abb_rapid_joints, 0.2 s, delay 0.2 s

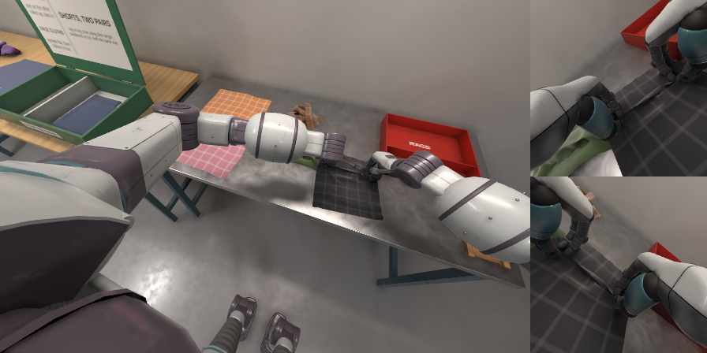R joints 69 51 -74 104 35 -54 50, 713 -190 19, 1 0 -100, 97 22 1, 0, tips 22 51 150, 30 70 152, 6 73 153. L joints 78 29 -87 101 25 -72 78, 700 -24 19, 1 -1 -100, -100 5 -1, 4, tips 22 -49 151, 30 -73 153, 6 -74 154. Torso joints 512. Base. Head 24 57. Camera 156 29 670, 49 22 -84, 41 -91 0
T_ROB_R: MoveAbsJ [69.5,50.5,-74.1,103.7,34.7,-53.9,50.3], vmax, fine, tool0;
T_ROB_R: g_MoveTo 0.0;
T_ROB_R: Set_thumb [22.4,51.2,150.1];
T_ROB_R: Set_index [29.6,69.9,152.5];
T_ROB_R: Set_middle [5.7,73.3,153.1];
T_ROB_L: MoveAbsJ [78.2,29.0,-87.0,100.9,24.9,-72.4,77.9], vmax, fine, tool0;
T_ROB_L: g_MoveTo 3.9;
T_ROB_L: Set_thumb [22.2,-49.4,151.0];
T_ROB_L: Set_index [30.0,-73.1,152.8];
T_ROB_L: Set_middle [6.0,-74.2,153.5];
Set_torso [512.4];
Set_base [0.0,0.0,0.0];
Set_head [24.1,57.4];

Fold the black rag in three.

T_ROB_R: Set_thumb [24.4,68.9,143.9];
T_ROB_R: Set_index [29.2,56.5,148.2];
T_ROB_R: Set_middle [6.2,65.2,150.8];
T_ROB_L: MoveAbsJ [78.2,29.0,-87.0,100.9,24.8,-72.3,77.9], vmax, fine, tool0;
T_ROB_L: g_MoveTo 0.0;
T_ROB_L: Set_thumb [24.7,-72.7,141.6];
T_ROB_L: Set_index [29.1,-57.3,147.2];
T_ROB_L: Set_middle [6.0,-66.5,150.1];
Set_head [24.0,57.3];
